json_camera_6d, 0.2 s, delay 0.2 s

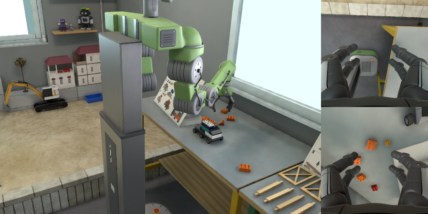R 359 7 1735, -3 88 47, -100 0 -7, 70, tips 18 -43 147, 18 43 146, -18 43 147, -18 -43 147. L -241 -66 1984, -2 92 40, 86 -19 47, 72, tips 18 44 147, 18 -44 146, -18 -43 147, -18 43 147. Base. Camera 798, 2 -92 -40
{"right": {"position": [0.359, 0.007, 1.735], "rotation": [0.059, 0.476, -0.878, -0.998, -0.001, -0.067], "gripper": 0.070, "thumb": [0.018, -0.043, 0.147], "index": [0.018, 0.043, 0.146], "middle": [-0.018, 0.043, 0.147], "ring": [-0.018, -0.043, 0.147]}, "left": {"position": [-0.241, -0.066, 1.984], "rotation": [-0.504, -0.354, 0.788, 0.863, -0.188, 0.468], "gripper": 0.072, "thumb": [0.018, 0.044, 0.147], "index": [0.018, -0.044, 0.146], "middle": [-0.018, -0.043, 0.147], "ring": [-0.018, 0.043, 0.147]}, "base": [0.000, 0.000, 0.000]}

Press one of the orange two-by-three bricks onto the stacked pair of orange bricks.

{"right": {"position": [0.433, 0.020, 1.808], "rotation": [-0.199, 0.530, -0.825, -0.980, -0.095, 0.175], "gripper": 0.070, "thumb": [0.018, -0.043, 0.147], "index": [0.018, 0.043, 0.146], "middle": [-0.018, 0.043, 0.147], "ring": [-0.018, -0.043, 0.147]}, "left": {"position": [-0.241, -0.066, 1.984], "rotation": [-0.504, -0.353, 0.788, 0.863, -0.190, 0.468], "gripper": 0.072, "thumb": [0.018, 0.044, 0.147], "index": [0.018, -0.044, 0.146], "middle": [-0.018, -0.044, 0.147], "ring": [-0.018, 0.044, 0.147]}, "base": [0.000, 0.000, 0.000]}
